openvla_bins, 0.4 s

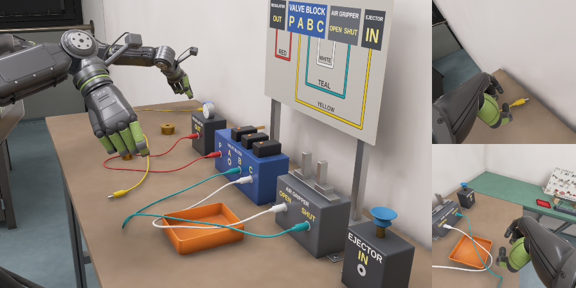R -130 16 834, 40 80 45, 33 34 -88, 13, tips 17 27 106, 17 67 108, 7 43 74, -10 40 66, -21 39 60. L -90 -175 1726, 42 83 36, 9 36 -93, 13, tips 18 -27 106, 17 -67 108, 6 -44 74, -10 -41 66, -21 -39 60. Base. Camera 508, 0 -93 -36

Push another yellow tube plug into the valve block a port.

128 128 128 128 128 128 33 128 128 128 128 128 128 128 128 128 128 128 128 128 128 128 152 147 135 128 130 128 35 128 128 128 128 128 128 128 128 128 128 128 128 128 128 128 128 128 128
